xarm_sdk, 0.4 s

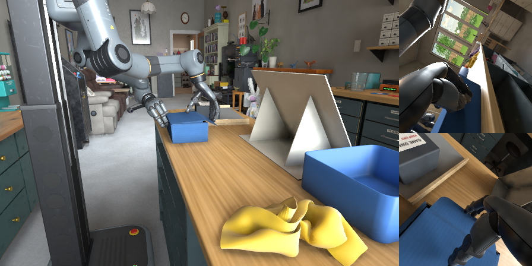R 460 -45 886, -33 2 -94, 94 -4 -34, 95, tips 17 -8 123, 29 101 125, 6 106 124, -17 101 121. L 304 -52 854, 44 -46 -77, 2 86 -50, 0, tips 16 -45 122, 24 -51 125, 6 -47 123, -14 -43 57. Base. Camera 194 -1040 1096, 25 93 -27, 97 -26 -1
right.set_servo_cartesian([460.4, -45.0, 886.2, -160.4, -0.5, 87.4])
right.set_gripper_position(841)
right.move_thumb(17.1, -7.9, 123.2)
right.move_index(28.5, 100.9, 125.0)
right.move_middle(5.6, 106.3, 123.9)
right.move_ring(-17.4, 100.9, 121.4)
left.set_servo_cartesian([304.1, -52.4, 854.2, -146.9, 23.3, -167.2])
left.set_gripper_position(0)
left.move_thumb(16.1, -45.2, 121.6)
left.move_index(23.9, -51.4, 124.7)
left.move_middle(5.6, -47.1, 122.5)
left.move_ring(-13.5, -42.5, 56.8)
base.move(0.0, 0.0, 0.0)

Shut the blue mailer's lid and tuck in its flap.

right.set_servo_cartesian([447.5, -44.7, 893.1, -159.1, -0.5, 87.5])
right.set_gripper_position(714)
right.move_thumb(16.9, -8.6, 123.0)
right.move_index(28.6, 100.4, 125.1)
right.move_middle(5.6, 88.4, 124.4)
right.move_ring(-17.6, 100.7, 121.4)
left.set_servo_cartesian([307.4, -52.4, 855.3, -146.8, 23.6, -167.0])
left.move_thumb(22.1, -76.3, 103.6)
left.move_index(21.9, -31.5, 114.7)
left.move_middle(5.6, -33.6, 113.5)
left.move_ring(-13.4, -42.1, 57.1)
base.move(-0.1, 0.0, 0.0)
